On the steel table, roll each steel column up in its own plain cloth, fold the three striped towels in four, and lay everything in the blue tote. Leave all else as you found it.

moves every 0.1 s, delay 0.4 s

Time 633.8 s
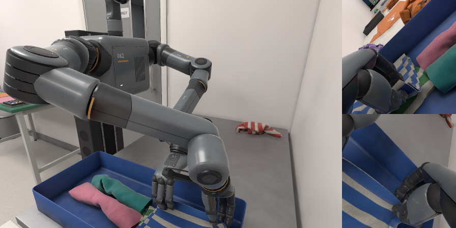C519 R531601340504598478549517586000t516542622i525559624m506558624r487554621e443511340 L500601357499598481548518586001t518459622i524442624m506442624r487446621e536521465

R500501501t500495501i500502500m500501500r500502500 Lt500505501i500496501m500497501r500497500
R500501501t500493500i501506500m500506500r499506500 L501501501t500507500i501493500m500494500r499493500
Rt500499500i500502500m500502500r500502500 Lt500501500i500499500m500499500r500499500
R500501501t500495500i501506500m500507500r499506500 Lt500506500i501494500m500494500r499494500
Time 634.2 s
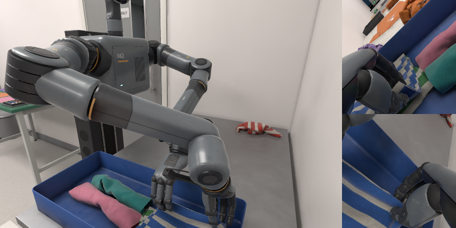C519 R532602340504597478549517586010t517535623i525561625m506561625r486561621e443511340 L499601358499598481548518586011t517466623i525439624m506439624r486439621e536522465

R500501501t500499500i500501500m500502500r500501500 L500501500t500502500i500498500m500498500r500498500
R500502501t500494500i501506500m500506500r499506500 L501502501t500506500i501494500m500493500r499494500
Rt500498500i500501500m500501500r500502500 Lt500501500i500499500m500499500r500499500
R501501501t500493500i501507500m500506500r499507500 L500501501t500506500i501494500m500494500r499494500
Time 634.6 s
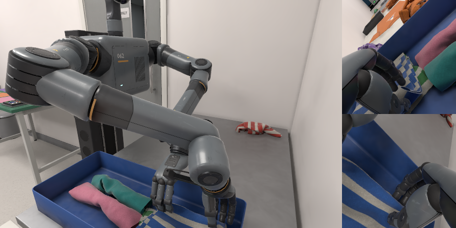C519 R532602341504598478549517586023t517527624i525567625m506566625r486567621e443511340 L500601358499598481548518586024t517473624i525433625m506433625r486433621e536522466

Rt500499500i500501500m500501500r500501500 L500500501t500502500i500498500m500499500r500498500
R501496502501500499500t500495500i501505500m500505500r500505500 L501496502501500499500t500505500i500495500m500495500r500495500
R501492504502500499500t500499500i500501500m500501500r500501500 L502492504t500502500i500499500m500499500r500499500
R502490505503500499500t500495500i500504500m500504500r500504500 L502490505501500499500t500504500i500496500m500496500r500496500
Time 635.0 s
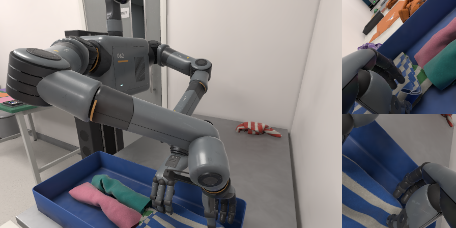C519 R532603341504598478549517586032t517522624i526571625m506571625r485572621e444512340 L500602358499598481548518586033t517478624i526429625m506428625r485428621e536522466

R502489504503499498500t500498500i500501500m500501500r500501500 L503490505502500499500t500502500i500499500m500498500r500499500
R502489504503499498500t500496500i500503500m500504500r500503500 L503489504t500503500i500497500m500497500r500497500
R502490504503500499500e498494500 L502489504501500499500
R502486504503500499500i500502500e499492499 L502486504502499499500
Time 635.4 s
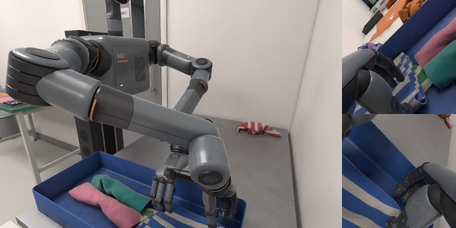C519 R532601342505598480549515586040t517519624i526575625m506575625r485576621e443511340 L501600359500598482548516586041t517482624i526425625m506425625r485424621e538520467

R502483503504499498500 L501483504502500499500
R501481503504499498500 L501482503502500499500
R501479501504499498500 L501479502502500499500
R498478501 L497478502e502479500
